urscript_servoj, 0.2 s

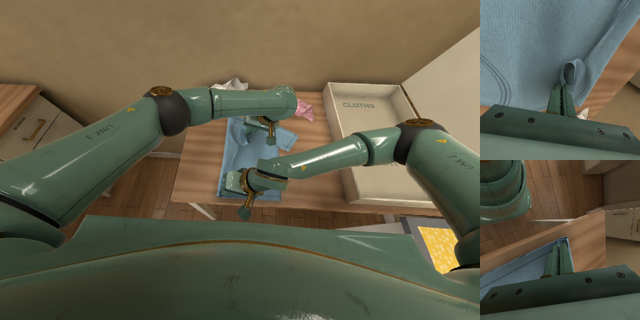R joints 72 23 -108 123 -154 56 -82, 272 55 22, -1 57 -82, 1 82 57, 3. L joints 78 -9 -97 58 94 -115 110, 515 -13 26, 20 37 -91, -4 93 37, 3. Torso joints 317. Base. Head 3 64. Camera 137 3 532, 44 3 -90, 6 -100 0
servoj([1.2486, 0.4019, -1.8936, 2.1436, -2.6828, 0.9852, -1.4345]) # right
rq_move(248) # right
servoj([1.3584, -0.1605, -1.6956, 1.0155, 1.6485, -2.0063, 1.9235]) # left
rq_move(249) # left
set_torso([0.317])
set_base([0.000, 0.000, 0.0000])
set_head([0.0570, 1.1093])

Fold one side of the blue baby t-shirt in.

servoj([1.2494, 0.4010, -1.8931, 2.1417, -2.6809, 0.9834, -1.4355]) # right
rq_move(250) # right
servoj([1.3584, -0.1576, -1.6958, 1.0212, 1.6457, -2.0035, 1.9233]) # left
rq_move(246) # left
set_base([0.000, 0.000, -0.0001])
